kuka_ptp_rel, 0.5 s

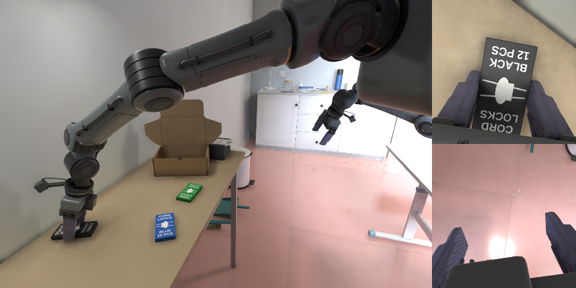R joints 27 18 -18 88 -75 -63 13, 577 -173 103, 40 14 -90, 91 -19 37, 94. L joints 24 76 -59 42 -45 1 -39, 268 844 19, 4 30 -95, 99 -13 0, 55. Torso joints 465. Base. Camera -367 557 478, 91 -20 -35, -23 -97 -2

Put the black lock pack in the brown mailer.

R: PTP_REL {A1 0.03, A2 0.00, A3 0.03, A4 0.00, A5 -0.08, A6 -0.01, A7 0.05}
L: PTP_REL {A1 1.56, A2 5.93, A3 3.24, A4 18.17, A5 -6.96, A6 -6.91, A7 8.42}
L: GRIP(51.4)
